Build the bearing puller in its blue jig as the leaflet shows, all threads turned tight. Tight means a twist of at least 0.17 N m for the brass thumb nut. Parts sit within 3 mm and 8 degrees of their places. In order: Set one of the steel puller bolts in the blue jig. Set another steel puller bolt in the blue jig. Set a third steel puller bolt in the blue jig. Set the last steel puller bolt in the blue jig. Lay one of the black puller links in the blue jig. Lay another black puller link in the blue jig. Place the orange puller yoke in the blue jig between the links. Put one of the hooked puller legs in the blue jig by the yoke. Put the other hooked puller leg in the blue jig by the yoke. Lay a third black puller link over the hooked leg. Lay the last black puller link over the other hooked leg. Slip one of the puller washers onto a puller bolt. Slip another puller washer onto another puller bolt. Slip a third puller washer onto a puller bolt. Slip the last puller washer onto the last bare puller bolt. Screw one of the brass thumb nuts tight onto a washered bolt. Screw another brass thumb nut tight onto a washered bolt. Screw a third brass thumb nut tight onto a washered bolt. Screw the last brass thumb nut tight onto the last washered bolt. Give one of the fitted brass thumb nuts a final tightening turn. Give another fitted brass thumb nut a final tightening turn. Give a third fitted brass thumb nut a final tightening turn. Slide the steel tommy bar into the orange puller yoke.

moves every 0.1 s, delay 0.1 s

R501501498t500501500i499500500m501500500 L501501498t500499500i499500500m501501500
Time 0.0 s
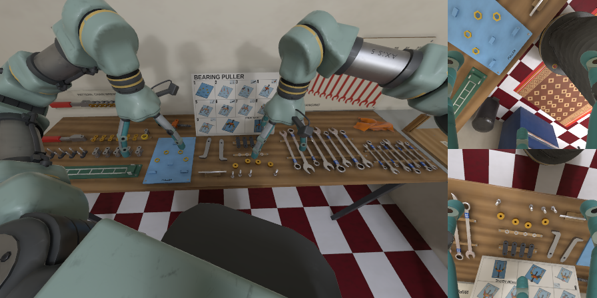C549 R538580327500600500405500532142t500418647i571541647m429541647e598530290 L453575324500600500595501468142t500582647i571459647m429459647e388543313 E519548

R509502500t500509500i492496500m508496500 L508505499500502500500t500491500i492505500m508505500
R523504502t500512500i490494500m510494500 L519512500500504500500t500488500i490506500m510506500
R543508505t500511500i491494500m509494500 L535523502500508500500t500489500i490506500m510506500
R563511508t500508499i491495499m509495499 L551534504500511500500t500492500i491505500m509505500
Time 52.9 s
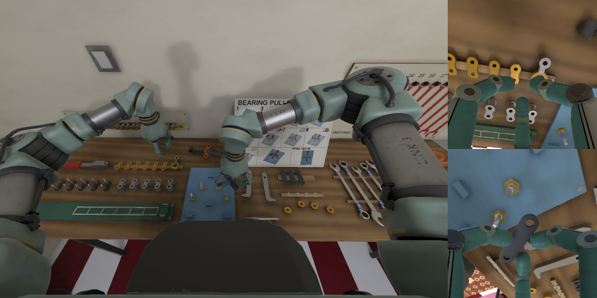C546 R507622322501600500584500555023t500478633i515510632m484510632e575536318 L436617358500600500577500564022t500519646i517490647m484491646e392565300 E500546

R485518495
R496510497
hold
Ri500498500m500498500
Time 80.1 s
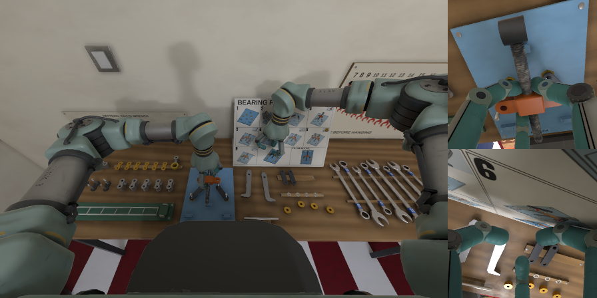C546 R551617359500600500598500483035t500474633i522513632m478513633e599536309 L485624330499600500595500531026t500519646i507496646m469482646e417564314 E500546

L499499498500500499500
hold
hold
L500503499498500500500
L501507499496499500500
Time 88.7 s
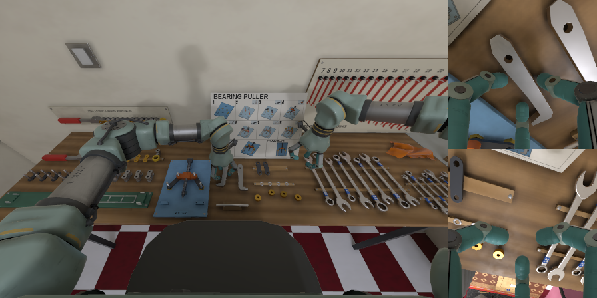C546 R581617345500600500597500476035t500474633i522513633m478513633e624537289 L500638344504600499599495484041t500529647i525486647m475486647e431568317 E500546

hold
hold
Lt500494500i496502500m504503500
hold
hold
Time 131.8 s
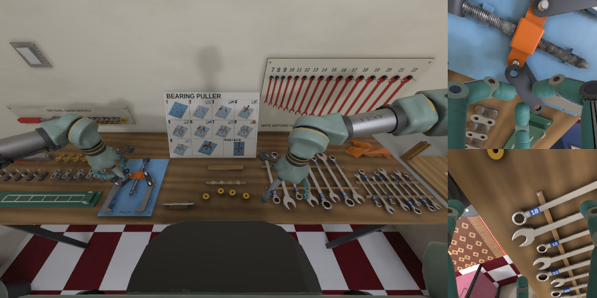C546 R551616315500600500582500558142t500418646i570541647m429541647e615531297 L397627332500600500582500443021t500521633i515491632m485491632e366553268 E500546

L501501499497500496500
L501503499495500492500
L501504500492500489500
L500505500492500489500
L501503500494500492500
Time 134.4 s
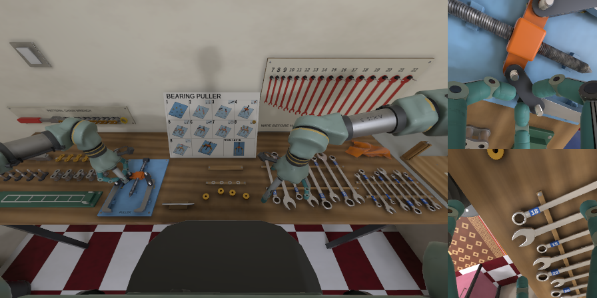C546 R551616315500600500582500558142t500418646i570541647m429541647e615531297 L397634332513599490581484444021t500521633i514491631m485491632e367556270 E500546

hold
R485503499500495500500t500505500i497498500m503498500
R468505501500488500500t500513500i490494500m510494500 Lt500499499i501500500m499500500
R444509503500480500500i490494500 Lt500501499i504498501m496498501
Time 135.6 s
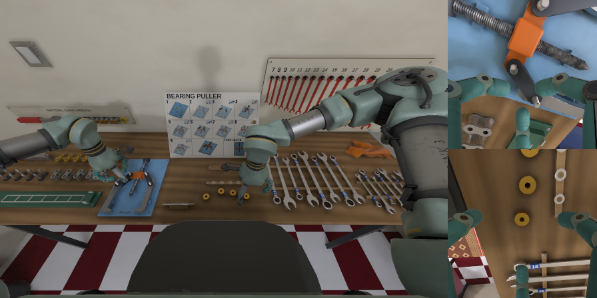C546 R525624317500600500558500581095t500440647i546527647m454527647e589535313 L397629332505600496582494443034t500525633i521488633m477487633e366553268 E500546

Rt500508500i490494500m510494500 L500482498502500502500
Rt500508500i490494500m510494500
Rt500508500i490494500m510494500 Lm501501500
Rt500512500i490494500m510494500
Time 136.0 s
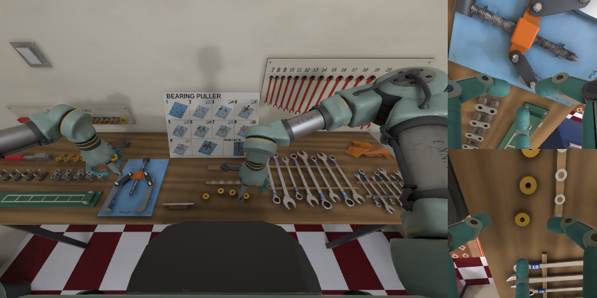C546 R524624317500600500558500581071t500450647i535520647m465520647e588535314 L397621332500600500582499443034t500525633i521488633m478487633e365550266 E500546

Rt500512500i490494500m511494500
Rt500512500i496497500m505497500
Rt500512500i495497500m505497500
Rt500509500i499500500m501499500 L501500499
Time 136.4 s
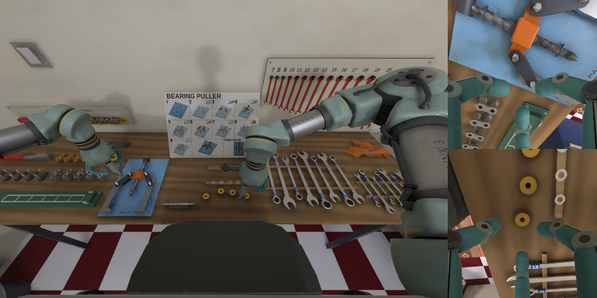C546 R524624317500600500558500581045t500463647i524514647m476514647e589535314 L397620332501600500582499443033t500525633i521488633m479488633e365550266 E500546

Rt500504499i492496498m507496498
Rt500503500i499500500m501499500
Rt500504499i496497499m504498499
Rt500510497i491495496m509495496
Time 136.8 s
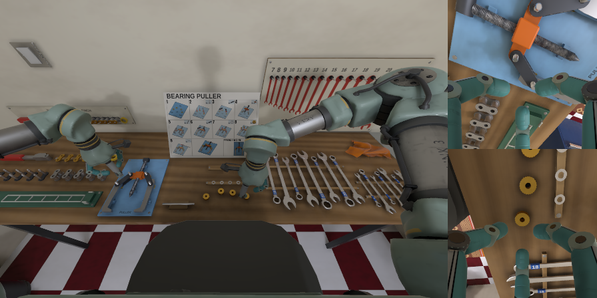C546 R524624317500600500558500581033t500471646i520511646m480511646e589535314 L397621332501600500582499443033t500525633i521488633m479488633e365550266 E500546

Rt500501500i501500500m500501500
Rt500500501i504502501m497502501
Rt500497502
hold
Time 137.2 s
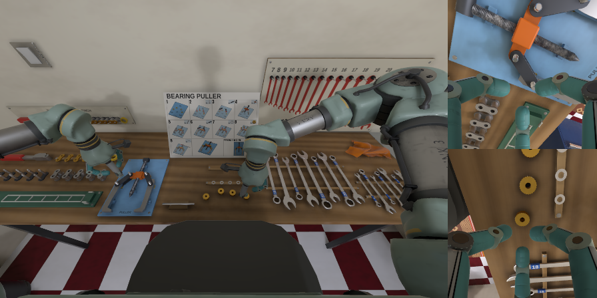C546 R524624317500600500558500581028t500476646i518510645m482511645e589535314 L397621332501600500582499443033t500525633i521488633m479488633e365550266 E500546

Ri501501501
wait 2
R499511498
R498522498
R497531498
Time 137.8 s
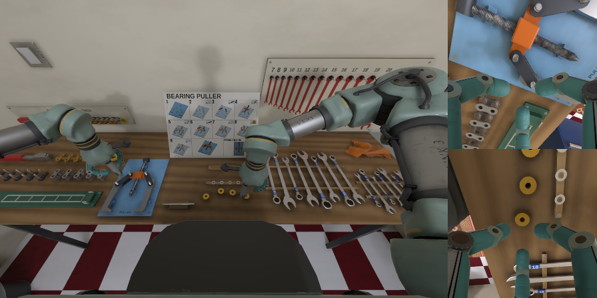C546 R524624317500600500558500581034t500475647i522513647m479512646e589535314 L397621332501600500582499443033t500525633i521488633m479488633e365550266 E500546

R498534498
R499530498
R500525498
R501516498
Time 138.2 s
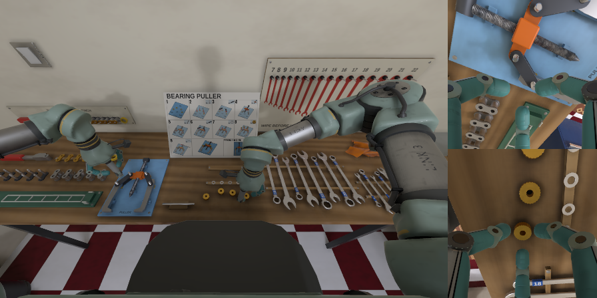C546 R523634317500600500558500581033t500475647i522513647m479512646e586542316 L397621332501600500582499443033t500525633i521488633m479488633e365550266 E500546

hold
hold
hold
hold
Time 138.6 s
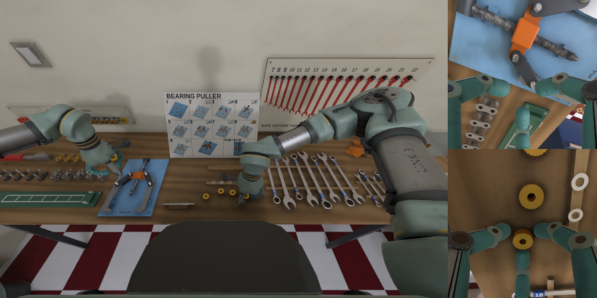C546 R523638317500600500558500581033t500475647i522513647m479512646e586545316 L397621332501600500582499443033t500525633i521488633m479488633e365550266 E500546

Rt500504500i496498500m503498500
Rt500505500i495497500
Rt500505500m504498500
Rt500505500i495497500m504498500
Rt500505500i495497500m504498500
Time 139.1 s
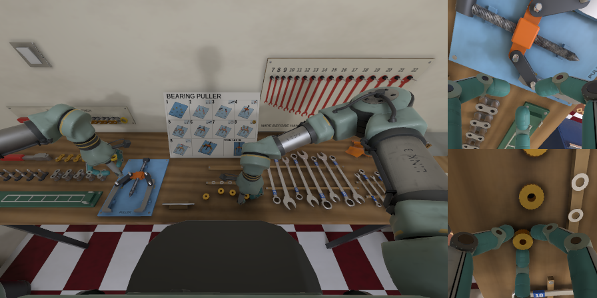C546 R523638317500600500558500581025t500480647i517510647m482511646e586545316 L397621332501600500582499443033t500525633i521488633m479488633e365550266 E500546

Rt500505500i499499500m501499500
Rt500503498i494497497m504497498
Rt500509495i487492492m512493493
Rt500514492i480488487m520488488
Rt500516492i479488487m521489488
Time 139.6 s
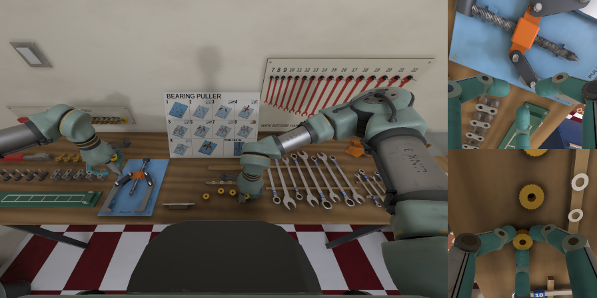C546 R523638317500600500558500581021t500482647i516509647m483510646e586545316 L397621332501600500582499443033t500525633i521488633m479488633e365550266 E500546

R500499498 L504499498
R500490498i480491489 L516499498500498501500
R501478498t500514493 L532499498500495501500
R504461499 L554500498500492500500
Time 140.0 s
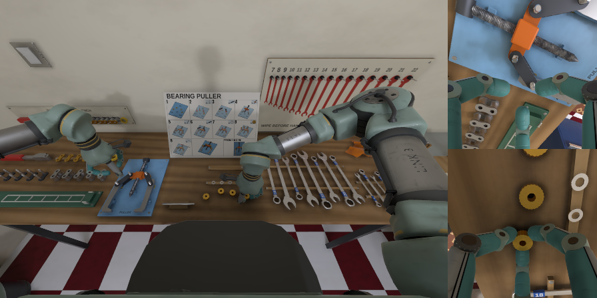C546 R523637317500600500558500581019t500484646i515508646m484510646e586545316 L398620332501600500583499444033t500525633i521488633m479488633e365550267 E500546

R511449500500499500500 L572500498500489500500
R532454504500497500500 L584500498500488500500
R555467507500495500500 L589500497500487500500
R574482510500494500500 L591499498500487500500
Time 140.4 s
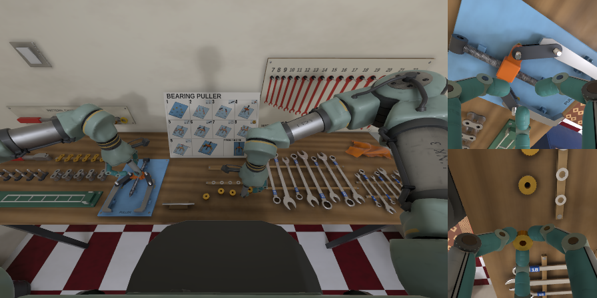C546 R526624317500600500557500582019t500484646i515508646m484510646e591535313 L417621332500600500588500452033t500525633i521488633m479488633e371551277 E500546

R583490512500493500500e564491458 L591499497500487500500
R586494512500493500500i479492489 L591499497500487500500
R586495512500493500500e557504453 L590500497500486500500
R586496512500493499500e553513453 L590501497500486499500
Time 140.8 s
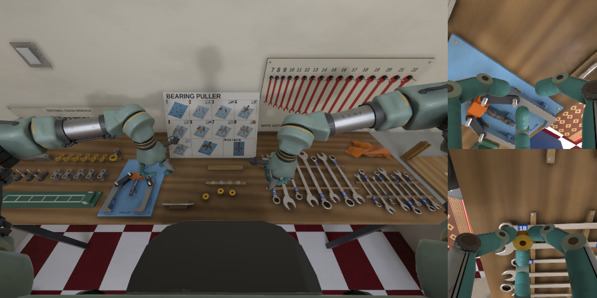C546 R549619322499600500552500586019t500484646i515508646m484510646e611530299 L444620332499600500593500464033t500525633i521488633m479488633e384552294 E500546

R585496512500493499500e548522454 L591500497501486499500
R585497512500493499500e540522457 L591500497500487499500
R582497511500493499500e532522462 L591500497500487499500
R571497509500494499500e522517471 L590500497500487500500
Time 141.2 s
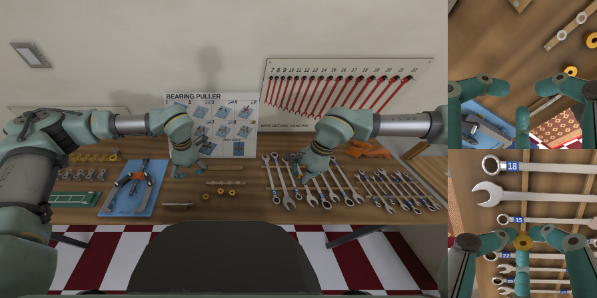C546 R576618326499600500545500589019t500484646i515508646m484510646e629535282 L472620332500600500598500479033t500525633i521488633m479488633e405555310 E500546

R556497507501495499500 L589501497501487500500
R534498503 L587504497501487500500
R517498501500498499500 L581509497501487499500
L562519497500490499500
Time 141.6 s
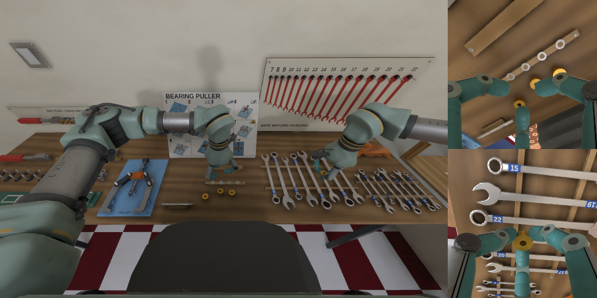C546 R595617329499600500540500592019t500484646i515508646m484510646e636539271 L500620332499600500600501493033t500525633i521488633m479488633e431557319 E500546

L539527497
L518524498
Ri479492488 L506515498
hold
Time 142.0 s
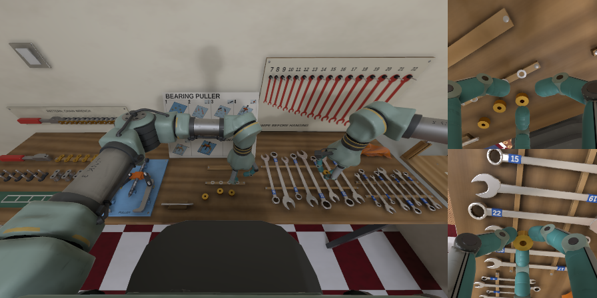C546 R597617330500600500539500592019t500484646i515508646m484510646e636539271 L516627332500600499600500501033t500525633i521488633m479488633e447562320 E500546

hold
hold
hold
hold
hold
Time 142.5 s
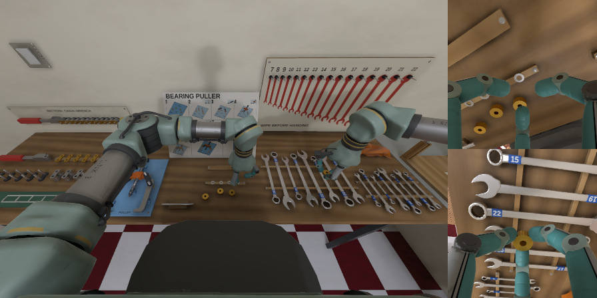C546 R597617330500600500539500592019t500484646i515509646m483510646e636539271 L517628332500600500600500501033t500525633i521488633m479488633e447563320 E500546

R498499498 L498500499
Ri479492488m521490487
hold
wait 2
L497510498t500495500i495503500m505503500
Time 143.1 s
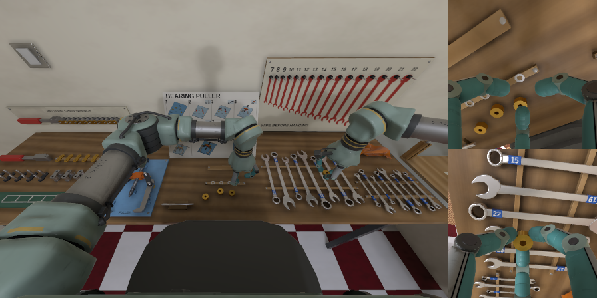C546 R597617330500600500539500592019t500484646i515509646m484510646e636539271 L517628332500600500600500501033t500525633i521488633m479488633e447563320 E500546

L496521498
L495529497
L495530498t500500499i498501498m502501498e500527495
L497524498t500497498i496503497m505503497e502521496
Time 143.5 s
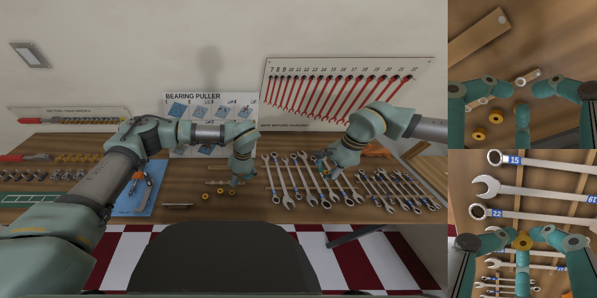C546 R597616330500600500539500592019t500484646i515509646m484510646e636539271 L516633332500600500600500501024t500520633i517490633m483490633e447566319 E500546

L498517498t500501499i499501499m501501499e504516497
Lt500499499i497502499m503502499e504510498
L499504498t500500502i502499502m498499502
R499499499 Lt500499501
